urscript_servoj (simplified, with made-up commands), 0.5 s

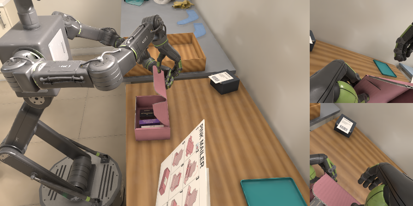R joints 98 17 -85 81 77 -85 54, 544 -18 1059, -24 -4 -97, 96 15 -24, 42, tips 15 18 125, 21 76 126, 4 75 125, -13 76 122, -27 78 109. L joints 46 45 -64 98 66 -12 70, 543 42 948, 4 -94 -33, -100 -4 -2, 2, tips 14 -32 124, 22 -48 125, 5 -50 125, -12 -52 119, -26 -52 109. Torso joints 428. Base. Camera 510 -961 1639, -2 78 -62, 100 0 -3
right: servoj([1.7031, 0.3004, -1.4760, 1.4095, 1.3433, -1.4905, 0.9499])
right: rq_move(142)
right: set_thumb([0.015, 0.018, 0.125])
right: set_index([0.021, 0.076, 0.126])
right: set_middle([0.004, 0.075, 0.125])
right: set_ring([-0.013, 0.076, 0.122])
right: set_little([-0.027, 0.078, 0.109])
left: servoj([0.8003, 0.7774, -1.1233, 1.7131, 1.1486, -0.2013, 1.2249])
left: rq_move(250)
left: set_thumb([0.014, -0.032, 0.124])
left: set_index([0.022, -0.048, 0.125])
left: set_middle([0.005, -0.050, 0.125])
left: set_ring([-0.012, -0.052, 0.119])
left: set_little([-0.026, -0.052, 0.109])
set_torso([0.428])
set_base([0.000, 0.000, 0.0000])

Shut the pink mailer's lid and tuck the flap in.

right: servoj([1.7011, 0.3049, -1.4757, 1.4156, 1.3414, -1.4895, 0.9516])
right: set_thumb([0.015, 0.018, 0.124])
right: set_index([0.021, 0.075, 0.125])
right: set_ring([-0.013, 0.075, 0.122])
left: servoj([0.7989, 0.7762, -1.1213, 1.7125, 1.1461, -0.2037, 1.2270])
left: rq_move(255)
left: set_thumb([0.020, -0.069, 0.106])
left: set_index([0.018, -0.026, 0.113])
left: set_middle([0.005, -0.035, 0.116])
left: set_ring([-0.011, -0.049, 0.118])
